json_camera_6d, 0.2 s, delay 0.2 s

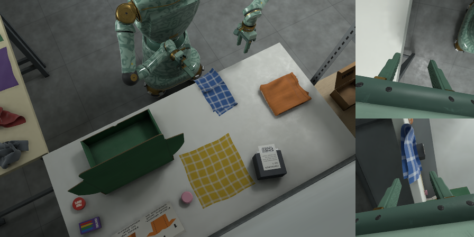R 77 -253 1620, 63 71 -32, -5 -37 -93, 59. L 347 -385 1599, -5 59 81, -43 -74 51, 58. Base. Camera 2210, -5 -37 -93
{"right": {"position": [0.077, -0.253, 1.620], "rotation": [0.776, -0.600, 0.197, -0.051, -0.370, -0.928], "gripper": 0.059}, "left": {"position": [0.347, -0.385, 1.599], "rotation": [-0.901, 0.323, -0.288, -0.431, -0.741, 0.515], "gripper": 0.058}, "base": [0.000, 0.000, 0.000]}

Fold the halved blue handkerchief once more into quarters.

{"right": {"position": [0.077, -0.253, 1.620], "rotation": [0.776, -0.600, 0.196, -0.051, -0.370, -0.928], "gripper": 0.059}, "left": {"position": [0.267, -0.349, 1.617], "rotation": [-0.907, 0.342, -0.245, -0.419, -0.680, 0.602], "gripper": 0.041}, "base": [0.000, 0.000, 0.000]}
